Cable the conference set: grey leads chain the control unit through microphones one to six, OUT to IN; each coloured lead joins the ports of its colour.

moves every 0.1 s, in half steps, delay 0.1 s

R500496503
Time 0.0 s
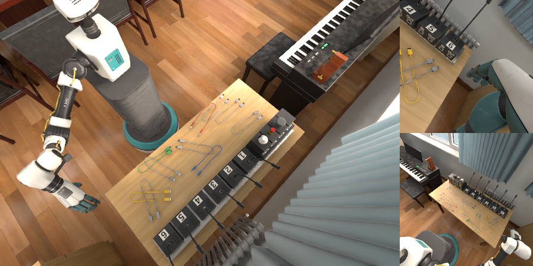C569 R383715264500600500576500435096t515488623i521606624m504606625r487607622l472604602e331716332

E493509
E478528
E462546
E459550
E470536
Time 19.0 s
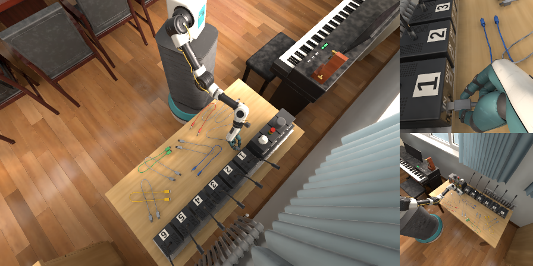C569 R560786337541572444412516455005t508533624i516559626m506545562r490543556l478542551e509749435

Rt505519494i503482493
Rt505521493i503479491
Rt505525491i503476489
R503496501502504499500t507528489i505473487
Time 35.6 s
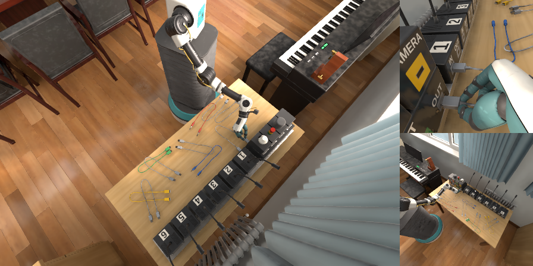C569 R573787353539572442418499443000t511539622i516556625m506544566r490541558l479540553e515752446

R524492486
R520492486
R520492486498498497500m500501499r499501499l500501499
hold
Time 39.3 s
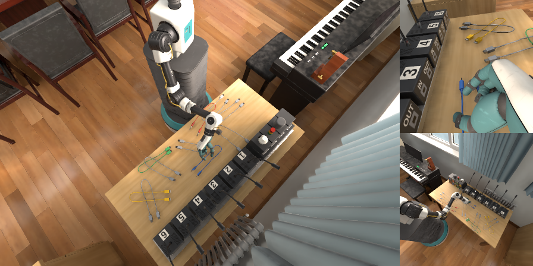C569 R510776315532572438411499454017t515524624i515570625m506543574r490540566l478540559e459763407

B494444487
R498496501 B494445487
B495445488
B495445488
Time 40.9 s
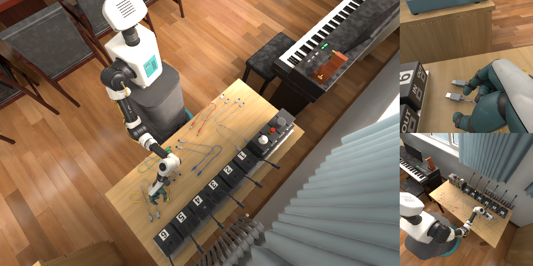C569 R448776256525571435407499464017t515524624i515570625m506543574r490540566l478540559e409763355

hold
hold
hold
hold
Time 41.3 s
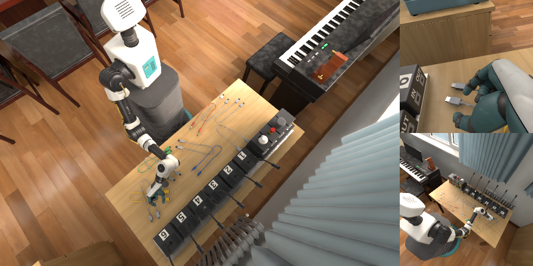C569 R447776256525571434407499464017t515524624i515570625m506543574r490540566l478540559e408763354

hold
hold
hold
hold
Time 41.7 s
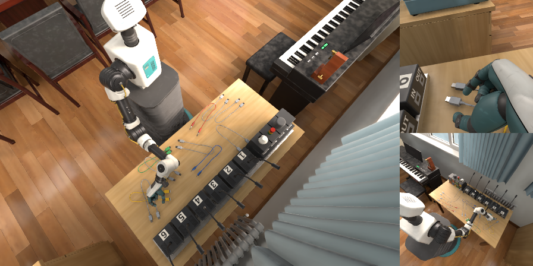C569 R447776255525571434407499464017t515524624i515570625m506543574r490540566l478540559e408763354

R490502498
R476510493
R459524484
R451532481499500499500
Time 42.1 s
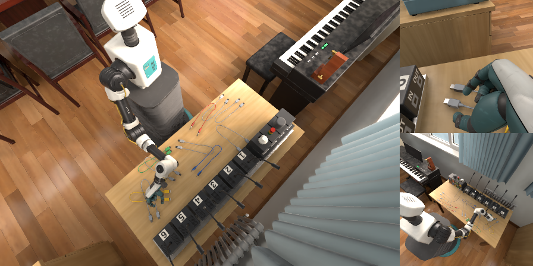C569 R443778254525571434407499464017t515524624i515570625m506543574r490540566l478540559e405763353

R461532483
R477526488
hold
R500502500
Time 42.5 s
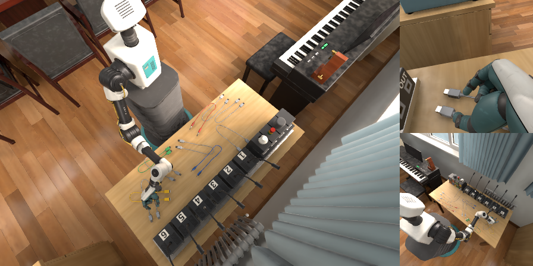C569 R438784251525571434407500464017t515524624i515570625m506543574r490540566l478540559e400762353

hold
hold
R504506493
R509516480
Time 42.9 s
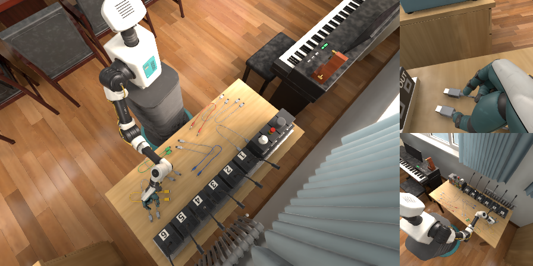C569 R438784250525571434407500464017t515524624i515570625m506543574r490540566l478540559e400762353

R513528468500502500500
R517536461
R516540468
R510536479
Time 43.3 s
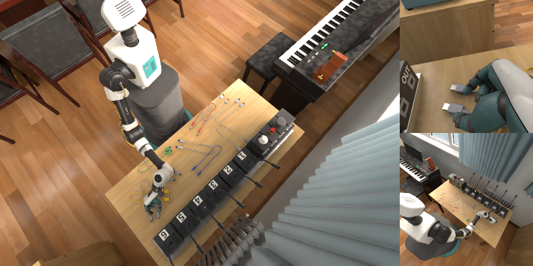C569 R441791243524571434406500465017t515524624i515570625m506543574r490540566l478540559e408760350

R503526492
R501516499
R500506503
R500500503
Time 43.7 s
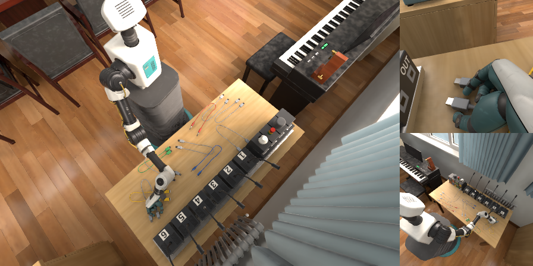C569 R442796242524571434406500465017t515525624i515570625m506543574r490540566l478540559e410759349

hold
R499498501500502500500
hold
hold
R500498503
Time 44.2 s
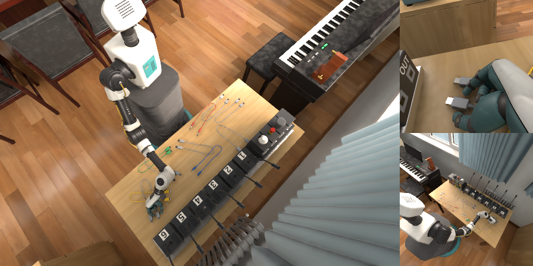C569 R442796242524571434406500466017t516524624i515569625m506543574r490540566l478540559e410759349

Rt499504500i499497500
hold
Ri500497500
Rt499504500i500496500
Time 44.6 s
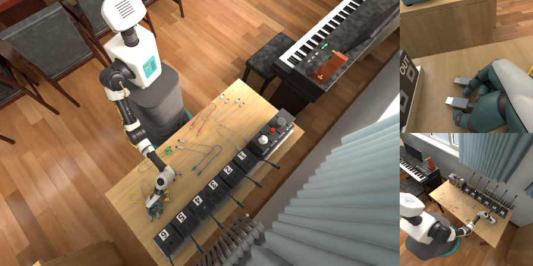C569 R442796242524571434406500466013t516527624i515568625m506543574r490540566l478540559e410759349

Rt499504500i500496500
Rt499504500i500496500
Rt499504500i500496500
Rt499504500i500495500
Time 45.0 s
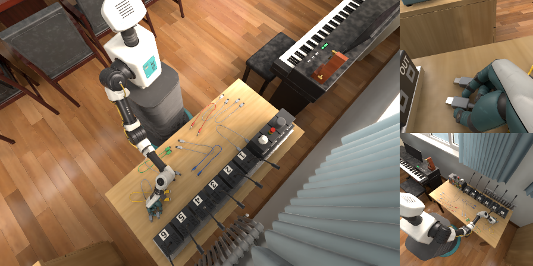C569 R442796242524571434406500466007t516531625i515563625m506543574r490540566l478540559e410759349

Rt499505500i501495500
Rt499505499i500495499
Rt500514495i502486495m500500497r500500498l501500499
Rt501523490i504478490r500500497l501500497
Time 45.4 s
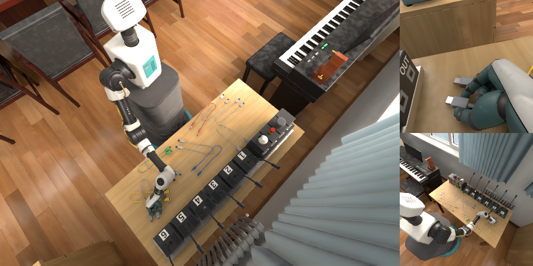C569 R442796242524571434406500466005t516533625i515561626m506543574r490540565l479540559e410759349

R499494501t502525490i505477490m500500497r500500497
R500482503t501526490i504477490m500500497r500500497l500500498
R499464501500496500500t501521492i497480492m500500497r500500497l500500498
R497446503499486499500t504512497i488491497m500500497l500501498
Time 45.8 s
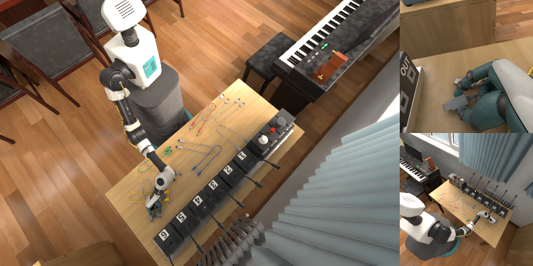C569 R442794242524571434406500465000t509537623i525559625m506543569r490540561l479540556e409759349

R493440501500474500500t507509498i493491497m500500497r500500497l501501498
R490452504500466500500i499488496m500500497l500501498
R491468503500460500500m500500497r500501497l500501498
R493480501500458500500m500500497l500500498
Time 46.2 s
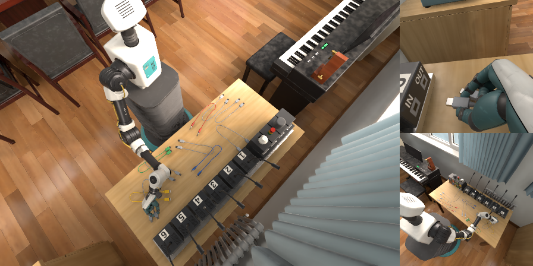C569 R441785242537571440415500447004t514534624i516561626m506544566r490541558l479541553e397760348

R501486493499460501500
R520500475499470499500m500501498r500501499l500501499
R537512461499482499500
R537512461
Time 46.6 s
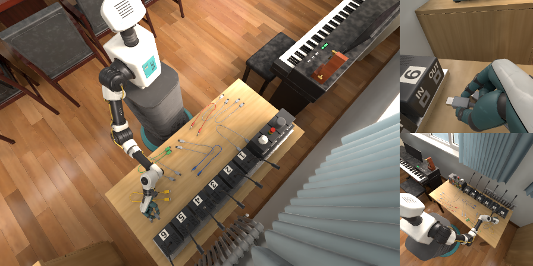C569 R444785238549571449428500431005t514533624i516561626m506544563r490542557l478542551e393758346

R529504472t502515495i503485495m500501500r499501499
R513498487t502517494i503483494
R503494497500500500500t501512496i501488496
hold
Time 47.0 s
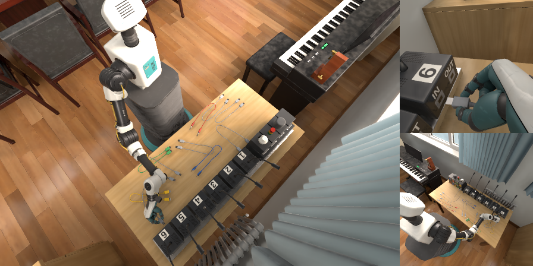C569 R448787234549571449428500430005t514534624i516561626m507545563r490543556l478542551e399757344

hold
R501496501
R506496500501504499500
R508494500503510497500
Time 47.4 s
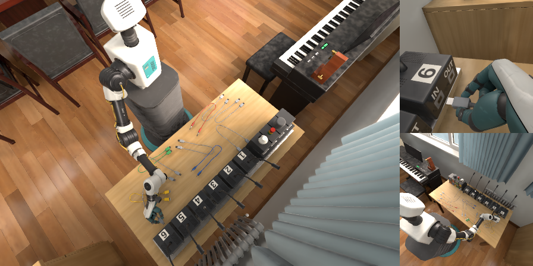C569 R448787234549571449428500431005t513533624i515561626m507545563r490543556l478542551e400757344

R511494497503514497500
R511496494504514499500
R511494492
R509496494
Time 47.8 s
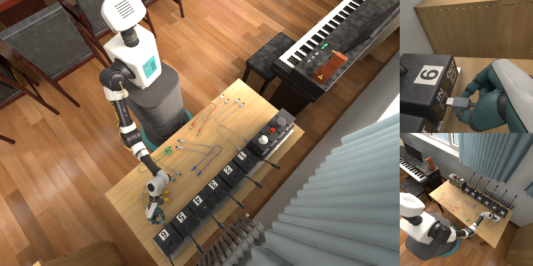C569 R450786232546571447423503437005t513533624i515561626m507545563r490543556l478542551e406755343

R506496497
R506496497
R504494499
Rt502513496i502486495
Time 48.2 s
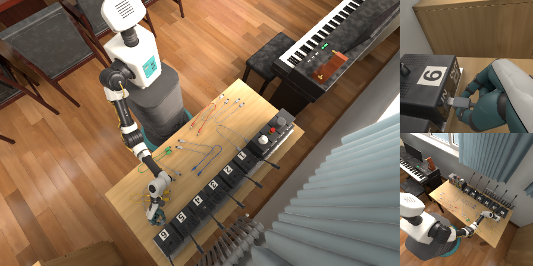C569 R451786232546572447422503437005t513534624i515561626m507545563r490543556l478542551e408755342

Rt503516495i503484494
Rt503518494i503481493
Rt504521493i504479492
Rt505525491i505475490
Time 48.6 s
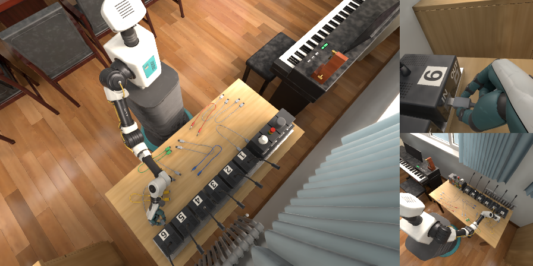C569 R451786232546572447422503437004t513534624i516561625m507545563r490543556l478542551e408755342

R503496500500504497500t505527489i505474488
R504496501501508496500
R507496499503510494500
R509496497504510496500
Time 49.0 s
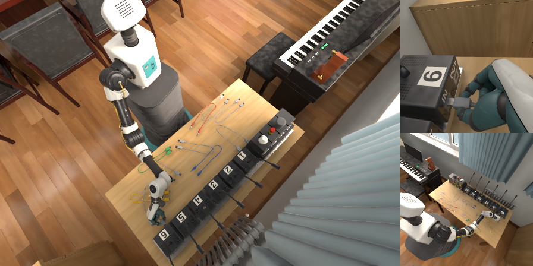C569 R452786232545571446420505440004t512534624i515561625m507545563r490543556l478542551e409754342

R511496494504510496500
R514496494503512494500
R517496492504514493500
R520494489504514493500t509525490
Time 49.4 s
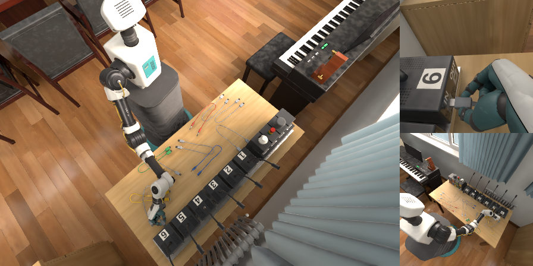C569 R452786231543572445416509447003t510536623i515562625m507545563r490543556l478542551e414752341

R520494489504514493500
R518494490503512492500
R518496490501510493500
R518496490501508493500t509524490
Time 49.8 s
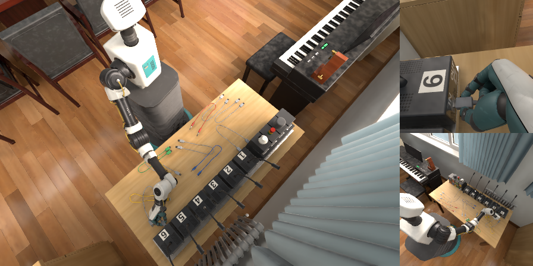C569 R453786230540572443412514455002t507537623i515562625m507545563r490543556l478542551e419750339

hold
R518496493
R518498493499500499500
hold
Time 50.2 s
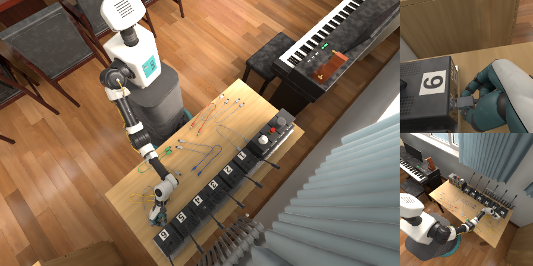C569 R454786230539572443411515458001t506539622i515563626m507545563r490543556l478542551e420749339

hold
hold
R509496494t507513496i503482494
R503496497499500499500t501502499i500497499
R499498499t500498500i500501500
